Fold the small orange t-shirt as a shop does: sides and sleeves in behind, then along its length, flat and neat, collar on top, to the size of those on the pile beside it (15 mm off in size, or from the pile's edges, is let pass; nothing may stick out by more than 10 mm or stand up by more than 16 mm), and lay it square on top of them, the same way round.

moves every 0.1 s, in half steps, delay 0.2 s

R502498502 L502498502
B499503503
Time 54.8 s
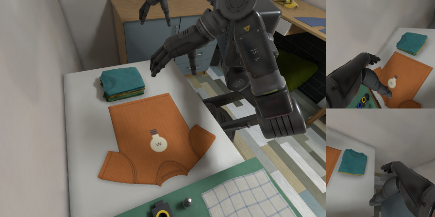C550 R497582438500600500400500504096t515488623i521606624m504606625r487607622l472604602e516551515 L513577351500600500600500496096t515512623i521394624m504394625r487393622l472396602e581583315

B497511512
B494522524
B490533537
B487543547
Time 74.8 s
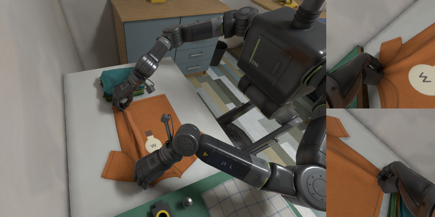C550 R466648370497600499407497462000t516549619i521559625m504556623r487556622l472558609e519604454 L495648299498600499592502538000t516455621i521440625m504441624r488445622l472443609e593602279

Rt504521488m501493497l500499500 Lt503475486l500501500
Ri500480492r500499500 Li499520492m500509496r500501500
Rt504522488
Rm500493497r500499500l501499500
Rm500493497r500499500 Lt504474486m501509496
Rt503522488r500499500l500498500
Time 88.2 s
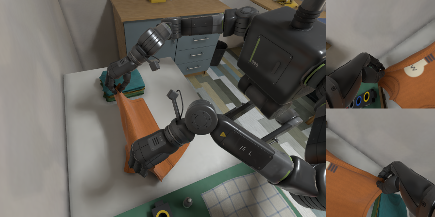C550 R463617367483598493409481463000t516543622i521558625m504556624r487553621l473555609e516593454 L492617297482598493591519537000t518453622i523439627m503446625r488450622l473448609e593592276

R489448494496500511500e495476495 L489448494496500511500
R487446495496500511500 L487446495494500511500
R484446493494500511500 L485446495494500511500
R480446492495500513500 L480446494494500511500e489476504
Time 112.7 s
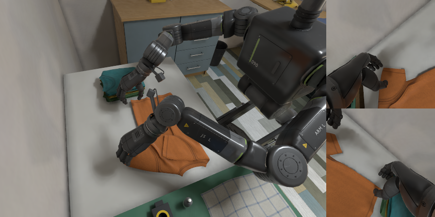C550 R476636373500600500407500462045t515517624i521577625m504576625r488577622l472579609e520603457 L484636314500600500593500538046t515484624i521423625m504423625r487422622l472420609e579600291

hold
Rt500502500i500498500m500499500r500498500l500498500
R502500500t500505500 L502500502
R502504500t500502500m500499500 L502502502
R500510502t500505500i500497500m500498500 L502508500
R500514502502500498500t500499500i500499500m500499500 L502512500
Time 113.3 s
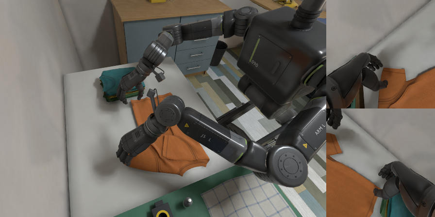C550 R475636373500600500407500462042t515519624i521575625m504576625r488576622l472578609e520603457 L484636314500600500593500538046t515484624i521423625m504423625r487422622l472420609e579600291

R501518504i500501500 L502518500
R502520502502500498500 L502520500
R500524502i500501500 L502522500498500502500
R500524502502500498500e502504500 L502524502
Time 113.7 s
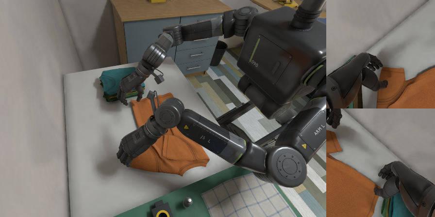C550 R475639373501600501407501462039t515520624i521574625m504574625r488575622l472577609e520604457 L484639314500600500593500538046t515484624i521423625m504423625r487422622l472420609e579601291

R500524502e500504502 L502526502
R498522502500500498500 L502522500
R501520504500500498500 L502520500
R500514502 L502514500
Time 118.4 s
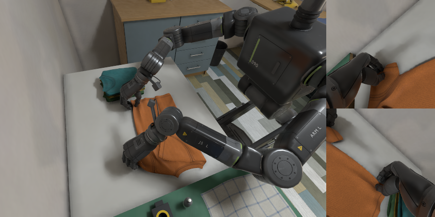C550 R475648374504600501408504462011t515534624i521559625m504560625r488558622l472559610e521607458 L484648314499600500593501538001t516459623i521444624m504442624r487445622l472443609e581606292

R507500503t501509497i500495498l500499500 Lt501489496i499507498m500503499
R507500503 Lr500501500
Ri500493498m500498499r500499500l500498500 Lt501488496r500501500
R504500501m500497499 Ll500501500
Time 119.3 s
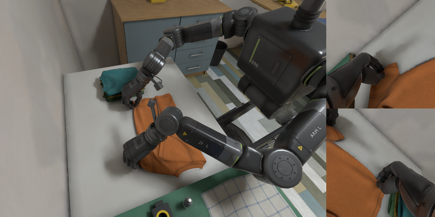C550 R476648375504600501407504462000t516542622i521556625m504556624r488553622l472555609e521607459 L484647314499600500593501538000t515458623i521444625m504444624r487447622l472445609e581606292

R504480501497500507500 L507472503
R506478501 L509466502498500502500
R507478503499500504500m500498500 L509466502e502484491
R507478503499500504500 L509468502498500502500e502484491
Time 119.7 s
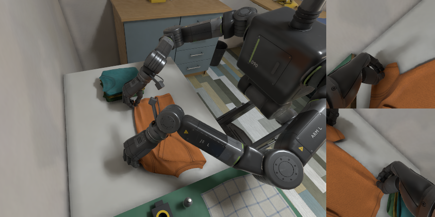C550 R477646375502600501407502462000t516542622i521556625m504555624r488552622l472554609e521607460 L485645314498600499593502538000t515458623i522443625m504444624r487448622l472446609e581605291

R505480503497500507500 L507470503500500502500
R504482501i499491497r500499500l500499500 L507474503500500502500
R504486501498500502500 L504480501
R504490499 L504486501
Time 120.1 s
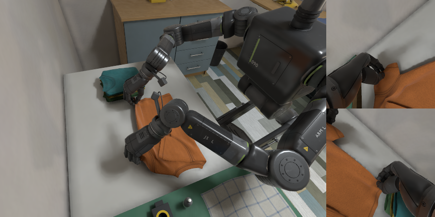C550 R478642375498600499407498462000t516542622i521556625m504554624r488552622l472554609e521606461 L486639315496600498593504538000t515458623i522443625m504444624r487448622l472446609e581602289

Rt501511496i500491497
R502496500 L502494500
Rm500498499
R502498500500500502500
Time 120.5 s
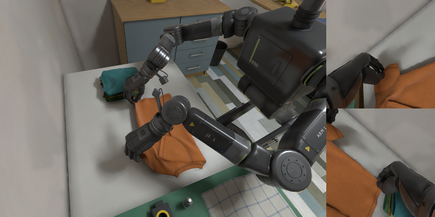C550 R478640375497600499407497462000t516542622i520556625m504554624r488551622l472553609e521605461 L487636315496600498592504538000t515458623i522443625m504444624r487448622l472446609e581602289

Rr500499500l501499500
hold
hold
hold
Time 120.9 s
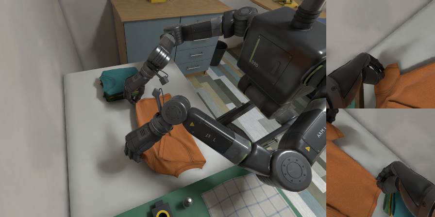C550 R478640375497600499407497462000t516542622i521556625m504553624r488550622l473552609e521605461 L487636315496600498592504538000t515458623i522443625m504444624r487448622l472446609e581602289

hold
L502498502498500502500
hold
hold
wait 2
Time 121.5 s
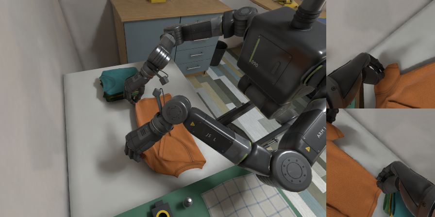C550 R478640375497600499407497462000t516543622i521556625m504553624r488550622l473552609e521605461 L487636315495600498592506538000t515458623i522443625m504444624r487448622l472446609e582602288

hold
L502498500
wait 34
R502496502498500502500 L506492501
R505494503 L511486502498500502500
R507494503499500504500 L513482503499500504500
R509494502499500504500 L515482505499500506500
R509496502497500505500 L518484507499500506500
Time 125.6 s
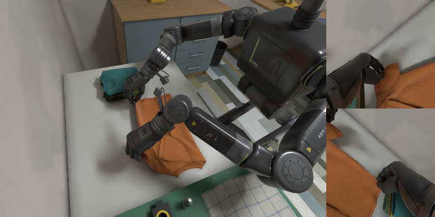C550 R478640375496600498407495462000t516543622i521556625m504553624r488550622l473552609e521605462 L488634315494600497592507538000t515458623i522443625m504444624r487448622l472446609e582602288

R509494502497500507500 L518482507497500505500
R507494503497500507500 L520482506497500505500
R509494504497500507500 L522482508497502507500
R511496504496500509500 L524486507498500509500
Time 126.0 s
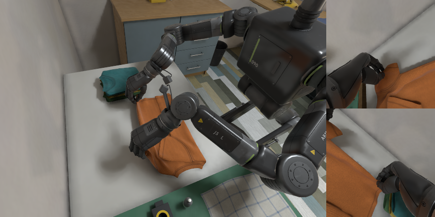C550 R479639375492600497408491463000t516543622i521556625m504553624r488550622l473552609e522606463 L491631316490599496592511538000t515457623i522443625m504444624r487448622l472446609e584602286

R513498503496500509500 L526488509496500509500
R513498503496500509500 L529490510496500509500
R513498505496500509500 L531492510496500509500
R513498505496500511500 L533492510496500509500e520502486
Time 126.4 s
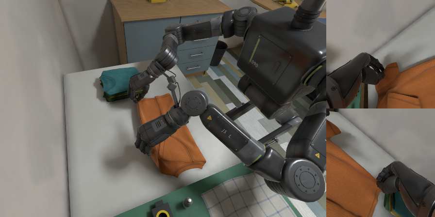C550 R481639376486599494408485463000t516543622i521556625m504553624r488550622l473552609e523607466 L495629318484599494591517537000t515457623i522443625m504444624r487448622l472446609e587603283

R513500505496500511500 L533494512496500511500e520502486
R513498505496500511500 L533496512494500511500
R513498505496500511500 L533502514496500509500
R513500503496500511500 L533504512496500509500
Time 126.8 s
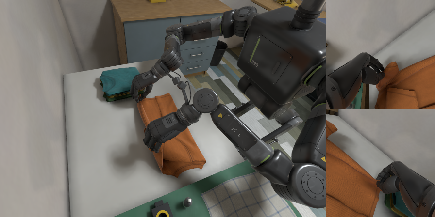C550 R483639377479597491410477463000t516543622i521556625m504553624r488550622l473552609e525609468 L501628320477597491590525537000t515457623i522443625m504444624r487448622l472446609e591603281

R513504503496500509500 L533510512496500509500
R515504503496500509500 L531514512496500509500
R513504505496500509500 L531518512496500509500
R513504503496500509500e506504511 L528518508498500509500
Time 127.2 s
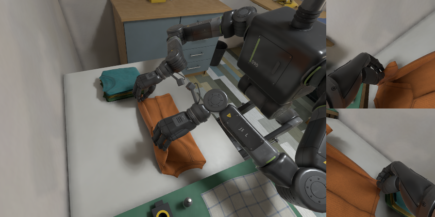C550 R485639377472595489411470464000t516543622i521556625m504553624r488550622l473552609e526611471 L507629322471595488588532536000t515457623i522443625m504444624r487448622l472446609e595606279

R511506504496500509500 L526518509498500509500
R511506504498500509500 L522518508496500509500
R511506504497500507500i499490497 L522520508495500507500
R509504502497500507500 L520518506497500507500
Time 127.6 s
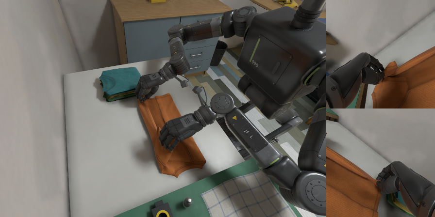C550 R487641378466593486414464465000t516543622i521556625m504553624r488550622l473552609e528612473 L512633323465593486586538535000t515457623i522443625m504444624r487448622l472446609e599610278

R507506503497500507500t501511496 L518518507497500507500
R506506501497500507500 L516518507497500507500
R506504501497500507500 L514518507
R506504501t501512495m500498499 L513518505499500504500
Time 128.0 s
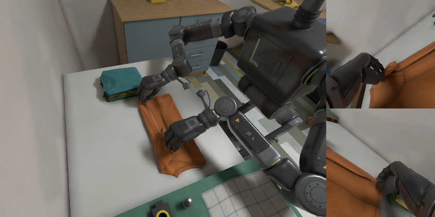C550 R488642379462591485415459466000t515542623i521555626m504553624r488550622l473552609e529614474 L515637325461590484584543534000t515457623i522443625m504444624r487448622l472446609e603614278

R507504503499500504500 L511516504499500504500
R507504503499500504500 L511514502497500505500i499509497e510504498
R504504501499500504500 L509512502e506502499
L507508503498500502500e504502499
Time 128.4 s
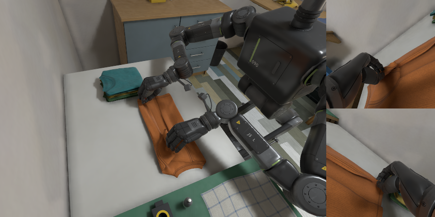C550 R489643379459590483417456466000t515542623i521556626m504553624r488550622l473552609e530615475 L517641325458589483582545534000t515457623i522443625m504444624r487448622l472446609e605616278

L502502502
hold
hold
hold
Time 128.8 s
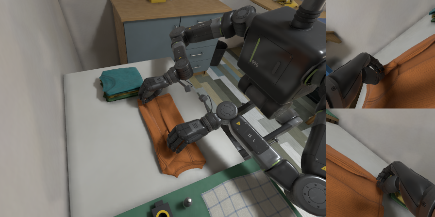C550 R489644379458589483417455466000t515542623i521556626m504553624r488550622l473552609e531616475 L518642326457588482582547533000t515457623i521443625m504444624r487448622l472446609e606617278

R504498501 L502498502
R507498503 L504500501
R507498505 L507500503
R509498504 L509500502
R511498504 L509500504
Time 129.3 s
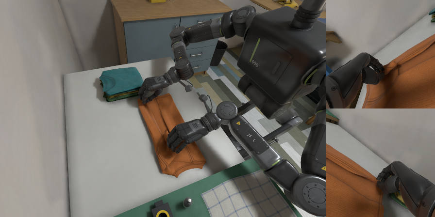C550 R490644379458589483417455466000t515542623i521556626m504553624r488550622l473552609e531616475 L518642326457588482582547533000t515457623i521443625m504444624r487448622l472446609e606617278

R511500504 L509502502
R509498502 L509500502
R507498503
R504496501502500498500t501507497i500493497m501500500r500502500l499502500 L504498501502500498500t501493497i499507498m500502500r500499500l500498500
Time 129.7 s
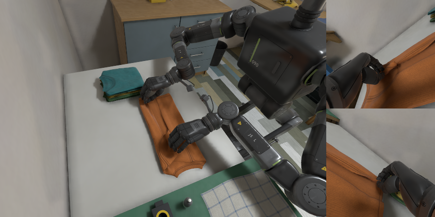C550 R491644380458589483417455467000t515542623i521556626m504553624r488550622l473552609e532616476 L519643326457588482582547533000t515457623i521443625m504444624r487448622l472446609e607617278

R502496502503500493500t500499500i500499499m501503501r500506500l500505500 L502498502503500493500t500502500i499502499m500499500r500495500l500495500
R502494502502500491500t500490502i500505500m500508502r500508500l500507500 L502496502504500491500t500510502i500496500m500494501r500492500l500492500
R504496501502500491500t500492502i500503500m500505501r500507500l499507500 L502494502504500491500t500508501i500497500m500497500r500494500l500494500
R504496501504500491500t500489501i500508500m500508500r500509500l499509500 L504494501504500491500t500511501i500493500m500493500r500492500l500493500
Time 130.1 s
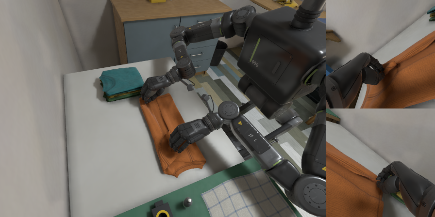C550 R492644380461591484416458466000t515542623i521556625m504555624r488554622l472555609e531616476 L520643326459590483583544534000t515459623i521443625m504444625r487445621l472443609e607617278

R504496501504500491500t500496500i500503500m500502500r500504500l500505500 L504494501504500491500t500504500i500498500m500498500r500497500l501497500
R502494502504500491500t500494500i500506500m500506500r500507500l501507500 L504496501504500491500t500506500i500495500m500494500r500494500l501494500
R502496502503500493500t500498500i500502500m500502500r500503500l501503500 L504496501504500491500t500502500i500497500m500498500r500497500l500497500
R502496502503500493500t500495500i500505500m500505500r500505500l500506500 L504496501504500491500t500505500i500495500m500495500r500495500l500494500
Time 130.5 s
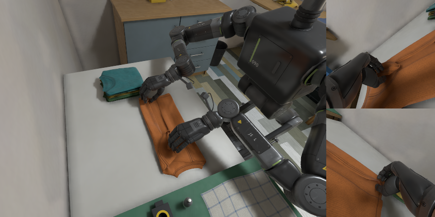C550 R493644380466593486414464465016t515531624i521562625m504562625r488562622l472564609e530615475 L521643327465593486586538535016t515469624i521438625m504437625r487437621l472436609e605616278

R504496501504500491500t500497500i500502500m500502500r500502500l500503500 L502496502504500491500t500503500m500498500l500497500
R504494501504500491500t500495500i500505500m500505500r500505500l500505500 L502496502504500491500t500505500i500495500m500495500r500495500l500495500
R504496499504500491500t500497500i500502500m500502500r500502500l500502500 L502494502502500491500t500503500i500498500m500497500r500498500l500498500
R504496501502500491500t500495500i500505500m500505500r500505500l500504500e491488496 L504496501502500491500t500505500i500496500m500495500r500496500l500496500
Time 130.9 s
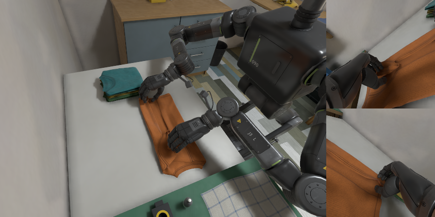C550 R493643381472595489412470464025t515527624i521567625m504567625r488567622l472570609e530614475 L521642327471595489588531536026t515474624i521433625m504433625r487432621l473430609e604615278

R504496501502500491500 L504496501504500491500
R502496502
hold
hold
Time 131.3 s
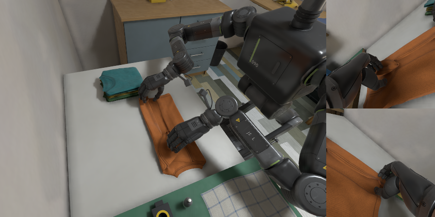C550 R494643381478597491410476464035t515522624i521572625m504572625r488573622l472574609e528612474 L522642327477597491590525537035t515478624i521428625m504428625r487428622l472426609e603614278

hold
R502490500502500498500l500501500 L502490502501500496500l500499500
R502482502503500495500i500501500 L502482502501500494500i500499500r500499500e489482496
R502474502505500493500 L502472500503500493500
R502470502504500491500t500499500m500501500r500501500l500501500 L502470500505500493500t500501500m500499500r500499500l500499500
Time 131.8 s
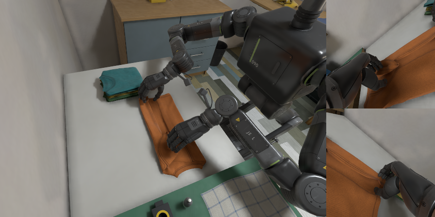C550 R494642381479597491410477464036t515521624i521572625m504572625r488573622l472575609e528611473 L522641327479597491590523537036t515479624i521428625m504427625r487427622l472425609e603614278

R504466499502500491500 L504468501504500491500
R504466501504500491500i500501500m500501500r500501500l500501500 L505466503504500491500i500499500r500499500l500499500
R505462503504498491500t500499500 L507462505502502491500
R505462505504498491500t500499500m500501500r500501500l500501500 L509462504502502491500t500501500i500499500m500499500r500499500l500499500
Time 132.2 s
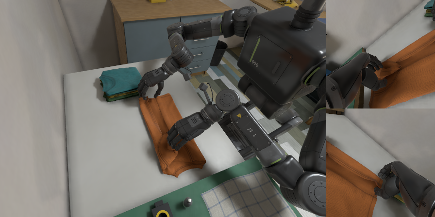C550 R495637381484599493409483463038t515521624i521573625m504573625r488574622l472576609e526608472 L523636328484599494591517537038t515480624i521427625m504427625r487426622l472424609e600610278

R506460507502496491500 L511462506504504491500
R508458509504494491500t500499500i500501500m500501500r500501500l500501500 L512462508504506491500t500501500i500499500r500499500l500499500
R508458511505492493500 L514460509502508491500
R509460512505492493500t500498500m500501500r500501500l500501500 L515460511502508491500t500501500i500499500m500499500r500499500l500499500
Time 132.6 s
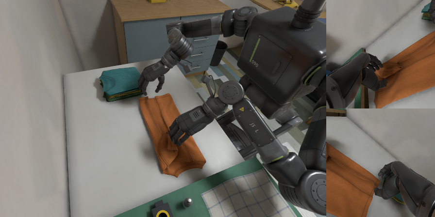C550 R496630382491599496409490461039t515520624i521574625m504574625r487575622l472577609e524605471 L524629329490599497593510536040t515480624i521426625m504426625r487425622l472423609e597606278

R509462514503490493500 L517462513502510491500
R510460516503490493500i500501500m500501500r500501500l500501500 L517464515503512493500t500501500i500499500r500499500l500499500
R511464516503488493500 L519468514501512494500
R511466516503488495500m500501500r500501500 L519468514501512496500t500501500m501499500l500499500
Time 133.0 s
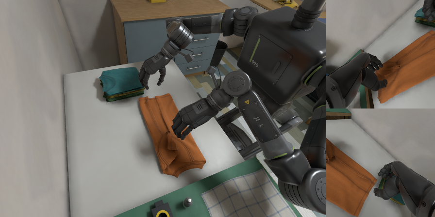C550 R497622384496600498411495455042t515518624i521575625m504575625r487576622l472577609e523600472 L527621331496600498595504530041t515481624i521425625m503425625r487424622l472423610e595603278

R511470516502488498500e499478516 L519472514501512496500e495480495
R511472514502490498500 L519476512502510498500m500499500
R509476514502490498500 L517478511502510498500
R508480511502492498500 L514482509502508498500
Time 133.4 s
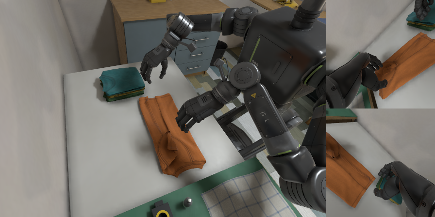C550 R499616388499600499415498448043t515518624i521576625m504576625r487577622l472578610e522596475 L531616334499600499598501522043t514482624i521424625m504424625r487424622l472422610e593599277

R506488507 L509488506
R503494504500498500500 L505494503500502500500
hold
hold
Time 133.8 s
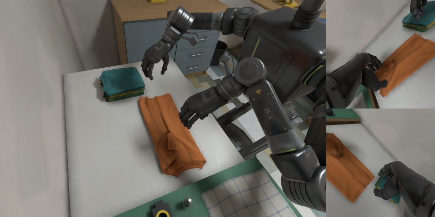C550 R501613390500600500417500444043t515518624i521576625m504576625r487577622l472578610e523594477 L533613335500600500598500518043t514482624i521424625m504424625r487424622l472422610e593597277

hold
L493502497500496498500t501502500i500498500m500499500r500498500l500498500
L486508493501494496500t501503500i500497500m500497500r500497500l500497500
L480510490501492494500t500504500i500496500r500497500l500497500
L477512486503490493500r500498500
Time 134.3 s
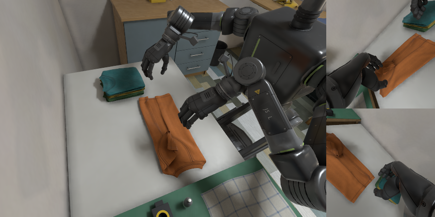C550 R500613390500600500417500444043t515518624i521576625m504576625r487577622l472578610e523594477 L532614335501600500598499519045t515483624i521423625m504423625r487423622l472420610e593597277

L473514487503488493500t500504500i500497500m500497500r500497500l500497500
L472518485503488493500
L472520485501488494500t500504500i500496500m500496500r500496500l501496500
L472522485501488494500t500502500i500498500m500498500l501498500
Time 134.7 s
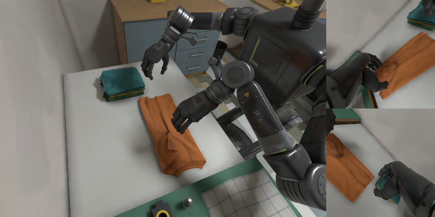C550 R500613390500600500417500444043t515518624i521576625m504576625r487577622l472578610e523594477 L527617333506600502596494526053t515487624i521419625m504419625r487419622l472417610e591598278

L475524487503488493500t500503500i500496500m500497500r500496500l500497500
L477526488503490493500i500498500r500498500
L479528488503492493500t500503500i500497500m500497500r500497500l500498500
L482530491501494496500
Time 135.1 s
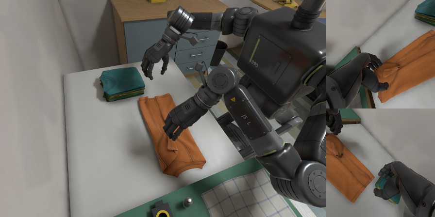C550 R500613390500600500417500444043t515518624i521576625m504576625r487577622l472578610e523594477 L522622330511599504594489533060t515490624i521416625m504416625r487415622l472413610e589599281

L486532493501494496500t500502500l500499500
L493532495
L495530497502498498500
L498530498
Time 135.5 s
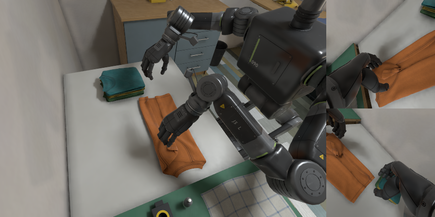C550 R500613390500600500417500444043t515518624i521576625m504576625r487577622l472578610e523594477 L518628328515599506592484537064t515493624i521414625m504414625r487413622l472411609e588602282

L498530498
L500530498500500500500
L502528498
L502528500
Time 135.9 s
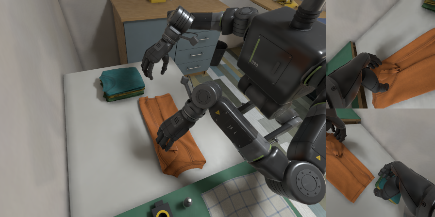C550 R500613390500600500417500444043t515518624i521576625m504576625r487577622l472578610e523594477 L517634328515599506591483537065t515493624i521414625m504414625r487413622l472411609e589605283

L502524500500500500500
L502520502e504502499
L507512503
L511504504500500500500
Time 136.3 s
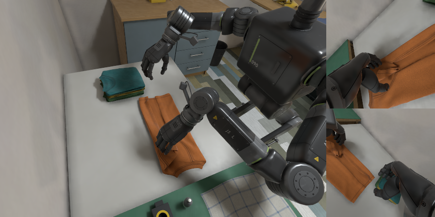C550 R500613390500600500417500444043t515518624i521576625m504576625r487577622l472578610e523594477 L517640328516599506591483537065t515493624i521414625m504414625r487413622l472411609e590607283

L515502505
L518500507
L520500506
L522500508
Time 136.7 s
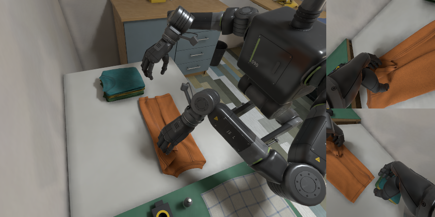C550 R500613390500600500417500444043t515518624i521576625m504576625r487577622l472578610e523594477 L519642329516599506591483537065t515493624i521414625m504414625r487413622l472411609e591608283

L524498507
L524498509
L525498511
L527500513
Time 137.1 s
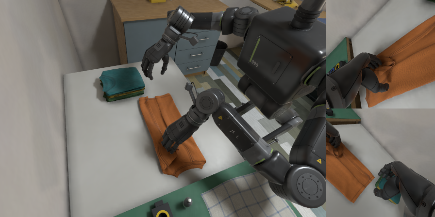C550 R500613390500600500417500444043t515518624i521576625m504576625r487577622l472578610e523594477 L523642330516599506591483537065t515493624i521414625m504414625r487413622l472411609e593609282

L529498510
L529498510
L529498510
L531500512
